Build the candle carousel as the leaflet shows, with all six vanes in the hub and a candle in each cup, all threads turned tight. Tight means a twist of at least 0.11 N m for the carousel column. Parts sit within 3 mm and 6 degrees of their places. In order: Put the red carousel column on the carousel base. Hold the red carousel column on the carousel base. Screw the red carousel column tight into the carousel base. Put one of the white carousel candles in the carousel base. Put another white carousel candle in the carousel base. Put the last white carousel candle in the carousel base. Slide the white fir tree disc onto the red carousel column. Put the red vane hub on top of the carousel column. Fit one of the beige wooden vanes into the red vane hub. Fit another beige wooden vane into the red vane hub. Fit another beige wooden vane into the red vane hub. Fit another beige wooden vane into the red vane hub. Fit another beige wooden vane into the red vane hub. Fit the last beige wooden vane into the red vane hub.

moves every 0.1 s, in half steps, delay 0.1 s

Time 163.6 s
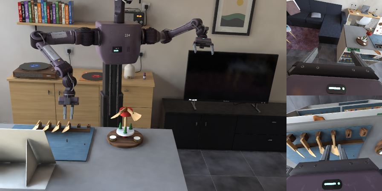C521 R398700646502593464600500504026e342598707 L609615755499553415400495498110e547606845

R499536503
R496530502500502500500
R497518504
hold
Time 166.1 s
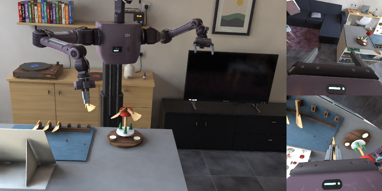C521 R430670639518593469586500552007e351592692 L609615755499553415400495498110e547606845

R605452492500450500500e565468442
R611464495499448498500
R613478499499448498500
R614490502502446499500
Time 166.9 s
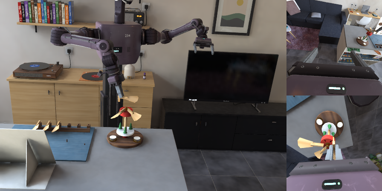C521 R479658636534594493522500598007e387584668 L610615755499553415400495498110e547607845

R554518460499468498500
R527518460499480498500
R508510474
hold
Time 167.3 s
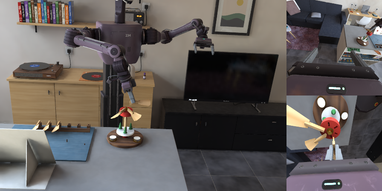C521 R494662628536593502496499600007e404584665 L610615755499553415400495498110e547607845

hold
hold
hold
hold
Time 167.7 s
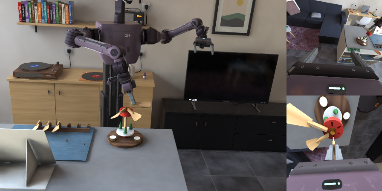C521 R493662627536593502496500600007e405584665 L609615755499553415400495498110e547607845

hold
R496500500
hold
hold
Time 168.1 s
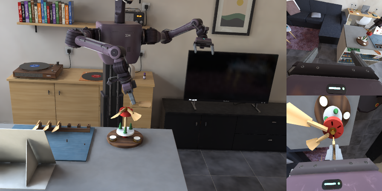C521 R494662627536593502496500600007e405584665 L610615755499553415400495498110e547607845

hold
hold
R497502504
R497504504500498500500
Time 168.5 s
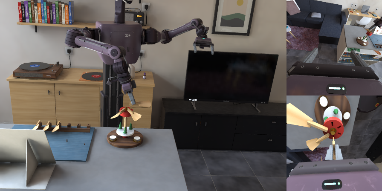C521 R494662627536593502496500600007e405584665 L609615755499553415400495498110e547607845

R496506502
R496506502
R497504504
R497502504
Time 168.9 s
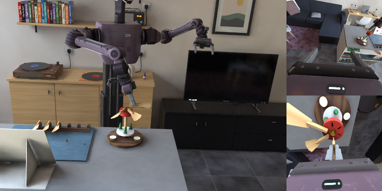C521 R494664627536593502495500600007e406585665 L609615755499553415400495498110e547607845

R496504502
R496504502
R496506502
R498508501
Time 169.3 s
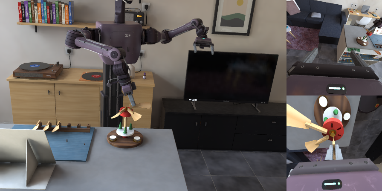C521 R494665627536593502495500600007e405586664 L609615755499553415400495498110e547607845

R498508501
R496508502
R496510502
R498510501
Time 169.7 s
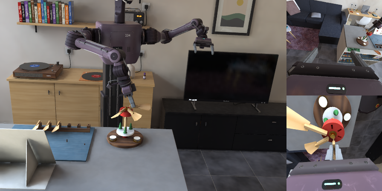C521 R493667627536593502495500600007e406587664 L609615755499553415400495498110e547607845

R498508501500502500500
R497506499499508498500
R497504495499518498500
R497502490500528500500
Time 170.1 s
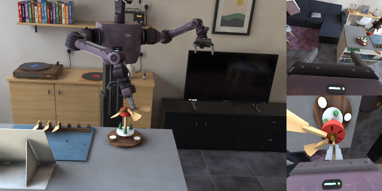C521 R493669627536593500500500600007e406588664 L609615755499553415400495498110e547607845

R497500490500534500500e500500500
R496500491499536498500
R495498489499536498500
R495498489500536500500
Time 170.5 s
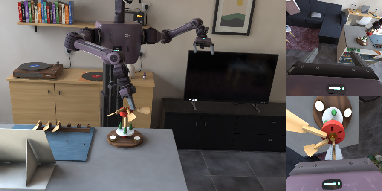C521 R493670624535593491525500597007e404589664 L609615755499553415400495498110e547606845

R493498490500536500500
R493500490500536500500
R490500489499536498500
R491498491499536498500
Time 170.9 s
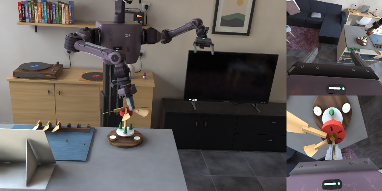C521 R492670621531593482551500586007e404590664 L609615755499553415400495498110e547606845

R489498492500536500500
R489498492500536500500
R489500492500536500500e515498499
R488500493498536501500
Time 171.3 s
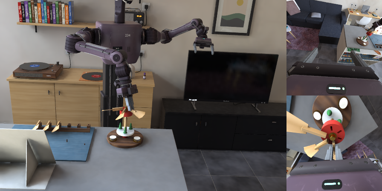C521 R490670619525593474573500568007e405592664 L609615755499553415400495498110e547606845

R488500494498530501500
R492502497500520500500
R495502498499510498500
R496502500499504498500
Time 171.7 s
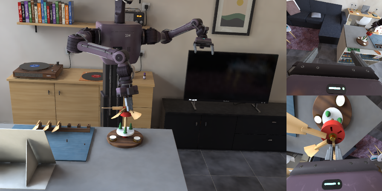C521 R489670618519593470585500552007e407592664 L609615755499553415400495498110e547607845

hold
hold
R498502501500500500519
hold
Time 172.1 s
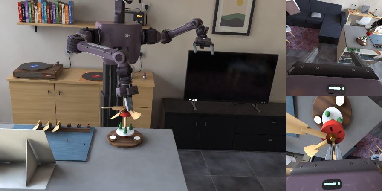C521 R489670618519593469586500551007e407592664 L609615755499553415400495498110e547607845

hold
hold
hold
hold
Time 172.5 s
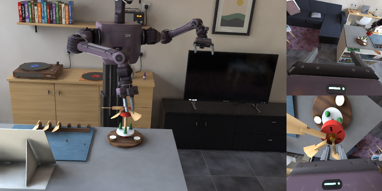C521 R489670618518593469586500551026e407592664 L610615755499553415400495498110e547607845

R496492502
R496472502
R491452504
R463452511500504500500
